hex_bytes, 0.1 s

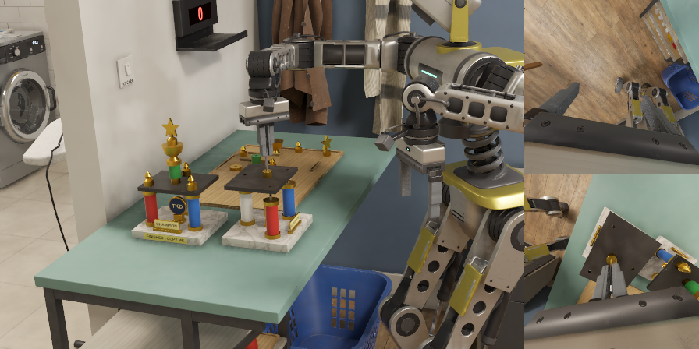R -19 571 1767, 0 100 0, -93 0 -37, 6. L 274 564 1386, 0 100 0, -26 0 96, 110. Base. Camera 793, -2 34 94, 100 5 0

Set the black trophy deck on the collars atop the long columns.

7FE801839800800800FEF800800800800800800000800800800
